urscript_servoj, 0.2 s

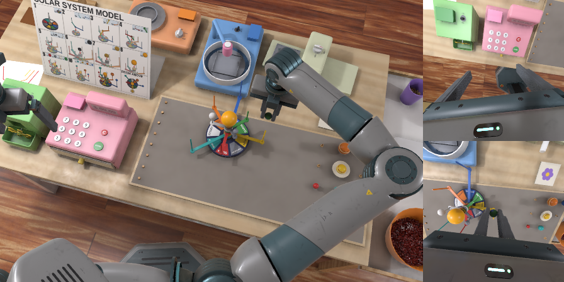R joints 109 64 -107 106 -82 89 61, 558 -416 187, -1 0 -100, -35 -94 0, 22. L joints 107 50 -83 119 -70 102 -109, 493 247 304, 0 0 -100, 0 -100 0, 128. Torso joints 634. Base. Camera 83 -232 1177, 37 -1 -93, -4 -100 -1
servoj([1.9103, 1.1119, -1.8648, 1.8437, -1.4253, 1.5459, 1.0622]) # right
rq_move(212) # right
servoj([1.8725, 0.8716, -1.4442, 2.0695, -1.2259, 1.7869, -1.8946]) # left
rq_move(0) # left
set_torso([0.634])
set_base([0.000, 0.000, 0.0000])

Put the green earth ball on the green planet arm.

servoj([1.8807, 0.9965, -1.8503, 1.8009, -1.4145, 1.5084, 1.1588]) # right
rq_move(254) # right
servoj([1.8735, 0.8721, -1.4432, 2.0701, -1.2242, 1.7869, -1.8939]) # left
set_base([0.000, 0.000, -0.0001])
